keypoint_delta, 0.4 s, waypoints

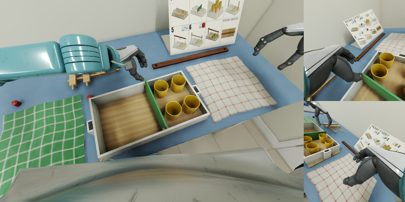R 397 287 317, -27 94 -22, -63 0 78, 70, tips 15 4 124, 21 89 125, 4 90 125. L -35 332 302, 41 91 4, -12 9 -99, 47, tips 15 -16 124, 21 -77 125, 4 -79 126. Base. Camera 490, 0 88 47, 100 0 0

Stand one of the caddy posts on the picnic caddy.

R499500500503501496498501503t500500500i500500500m500499500 L449489525460513509485508493t500498500i500501500m500502500 B500500500
